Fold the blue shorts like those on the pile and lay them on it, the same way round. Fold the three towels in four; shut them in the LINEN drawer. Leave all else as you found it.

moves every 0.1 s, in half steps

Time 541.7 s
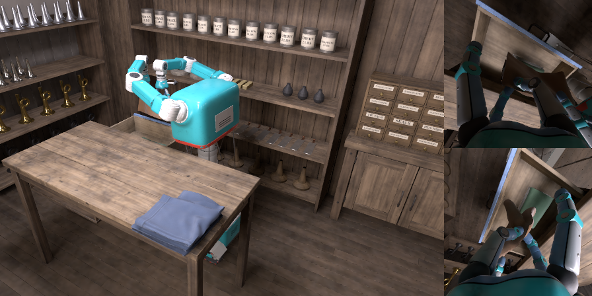C530 R413695746501600500427501432001t500504619i576500622m500519621r423500622e450657806 L380695770500600500574500568002t500499620i575500622m500483620r425500622e382653699

B503419463
hold
hold
L500492492
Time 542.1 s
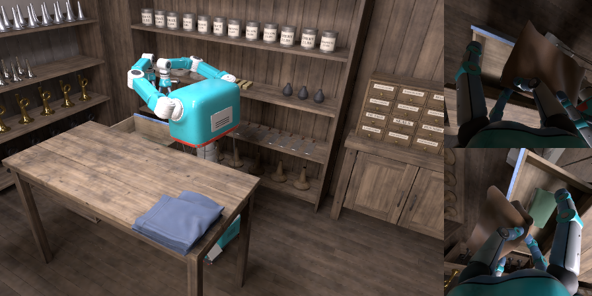C530 R415696753501600499422500437001t500504619i576500622m500519621r423500622e457657810 L384696779500600500578500562002t500499620i575500622m500483620r425500622e381653707

hold
hold
hold
hold
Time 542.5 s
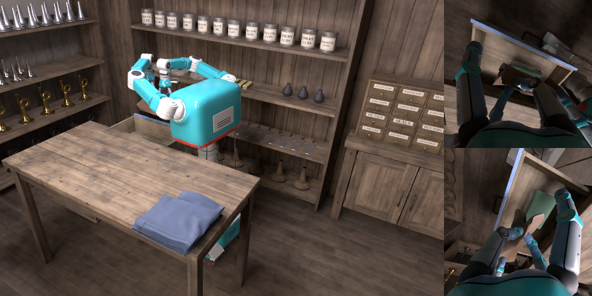C530 R417695753501600500420501439001t500504619i576500622m500519621r423500622e460657809 L387695780500600500580500560002t500499620i575500622m500483620r425500622e382653708

hold
R497498494
hold
R502496496 L503496497 B500501492
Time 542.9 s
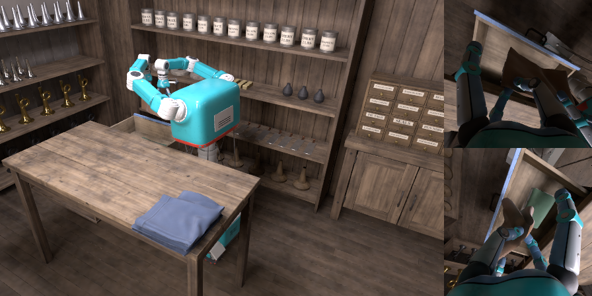C530 R413695748501600500425501434001t500504619i576500622m500519621r423500622e452657808 L381695773500600500575500566002t500499620i575500622m500483620r425500622e382653702

R507498510500502500500 L511500509500502500500
R507498516500504500500 L515500516499504501500
R502498493500500500500 L492494494
R492496486500498500500 L488496484500498500500
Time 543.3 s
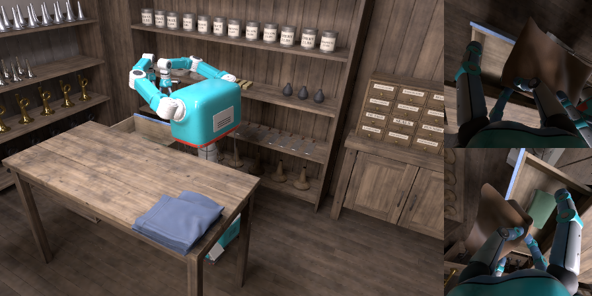C530 R416695752501600500422501438001t500504619i576500622m500519621r423500622e458657810 L385696779499600500579501562002t500499620i575500622m500483620r425500622e383653707

R496498493 L495498489500496500500
R502496496500498500500
hold
R503496500 L503496500500502500500
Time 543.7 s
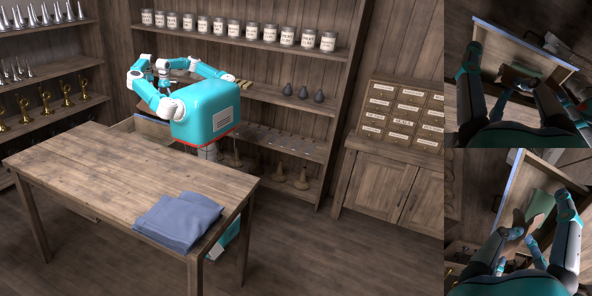C530 R414695751501600500423501436001t500504619i576500622m500519621r423500622e456657809 L383696777499600500577500564002t500499620i575500622m500483620r425500622e381653705

L503496503
R501498501500502500500
L503498500
hold
